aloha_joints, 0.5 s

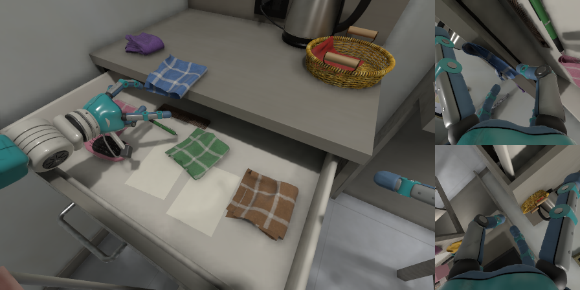R joints 40 44 -83 142 -11 -93 85, 345 -130 238, 77 18 -61, 59 15 79, 16, tips 0 -15 123, 96 0 109, 0 15 123, -96 0 108. L joints -23 20 -1 97 -8 8 27, 395 411 116, 99 0 -17, -17 0 -99, 43, tips 0 29 123, 97 0 108, 0 -28 123, -91 0 113. Torso joints 452. Base. Head 31 49. Camera 143 41 412, 56 34 -75, 52 -85 0
[-0.395, 0.346, -0.015, 1.688, -0.136, 0.140, 0.473, 0.34, 0.000, 0.029, 0.123, 0.097, 0.000, 0.108, 0.000, -0.028, 0.123, -0.091, 0.000, 0.113, 0.695, 0.764, -1.447, 2.476, -0.184, -1.618, 1.475, 0.13, 0.000, -0.015, 0.123, 0.096, 0.000, 0.109, 0.000, 0.015, 0.123, -0.096, 0.000, 0.108, 0.452, 0.000, 0.000, 0.000, 0.548, 0.849]

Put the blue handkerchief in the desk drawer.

[-0.366, 0.358, -0.023, 1.686, -0.132, 0.111, 0.476, 0.39, 0.000, 0.032, 0.123, 0.096, 0.000, 0.108, 0.000, -0.031, 0.123, -0.094, 0.000, 0.110, 0.695, 0.764, -1.447, 2.476, -0.184, -1.618, 1.475, 0.13, 0.000, -0.015, 0.123, 0.097, 0.000, 0.109, 0.000, 0.015, 0.123, -0.097, 0.000, 0.109, 0.452, 0.000, 0.000, 0.000, 0.546, 0.846]
